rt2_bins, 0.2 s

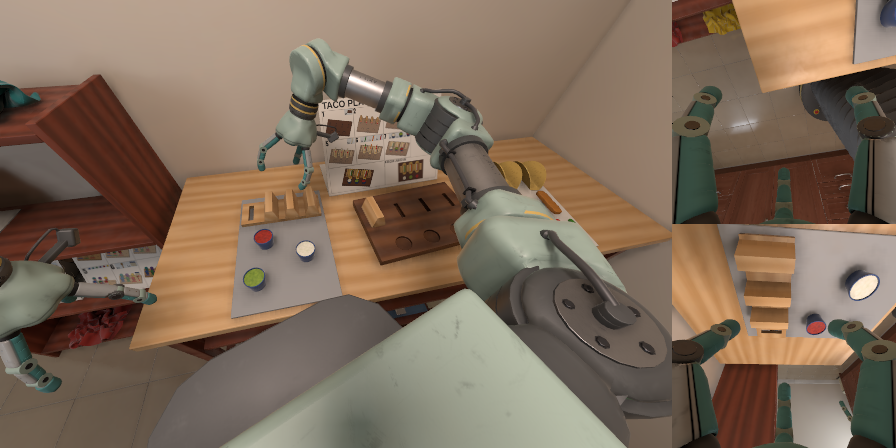R 577 -158 190, 8 36 -93, -72 67 19, 109, tips 0 -62 147, 54 31 146, -54 32 147. L 381 261 168, 0 0 -100, 0 -100 0, 142, tips 0 82 147, 71 -41 147, -71 -41 147. Base. Head -29 50. Camera 93 -37 554, 56 -31 -77, -48 -88 0

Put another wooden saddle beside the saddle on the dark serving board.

0 150 160 126 127 127 124 60 128 128 128 128 128 128 128 128 128 128 128 128 128 128 128 0 128 128 128 128 128 128 128 128 128 128 128 128 128 128
